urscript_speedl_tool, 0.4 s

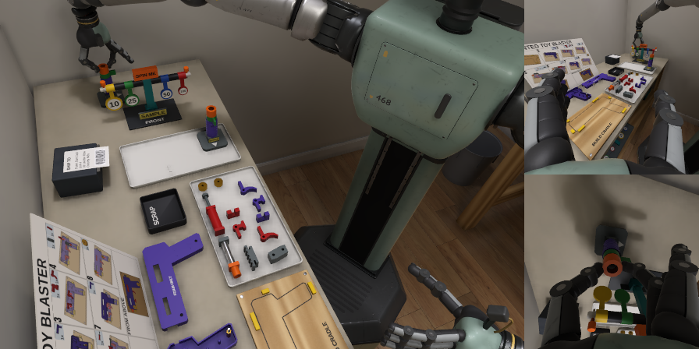R -448 762 1081, 2 100 3, 77 -4 64, 21, tips 0 -19 143, 23 88 140, 0 20 145, -23 86 142. L 298 651 287, -86 7 50, 51 10 85, 126, tips 0 76 145, 23 -74 147, 0 -74 147, -23 -74 147. Base. Camera 893, 5 75 65, 100 -7 0

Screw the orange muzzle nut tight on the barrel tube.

speedl(in_tool([0.003, -0.001, -0.016, 0.00, 0.00, 0.00]), a=5) # right
rq_move(235) # right
set_thumb([0.000, -0.083, 0.045]) # right
set_index([0.000, 0.000, 0.000]) # right
set_middle([0.000, 0.122, 0.086]) # right
set_ring([0.000, 0.000, 0.000]) # right
speedl(in_tool([0.000, 0.000, 0.003, 0.00, 0.00, 0.00]), a=5) # left
rq_move(0) # left
set_thumb([0.000, 0.000, 0.000]) # left
set_index([0.000, 0.000, 0.000]) # left
set_middle([0.000, 0.000, 0.000]) # left
set_ring([0.000, 0.000, 0.000]) # left
set_base([0.000, 0.000, 0.000])
